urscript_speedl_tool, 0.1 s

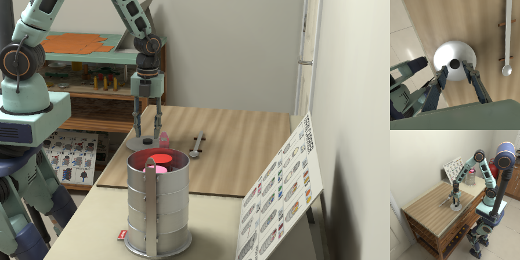R -139 642 1656, -1 100 0, 99 1 -12, 46. Base. Camera 1552, 1 36 93, 100 -2 0

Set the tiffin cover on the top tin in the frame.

speedl(in_tool([0.004, 0.001, 0.047, 0.00, 0.00, 0.00]), a=5)
rq_move(170)
set_base([0.000, 0.000, 0.00])
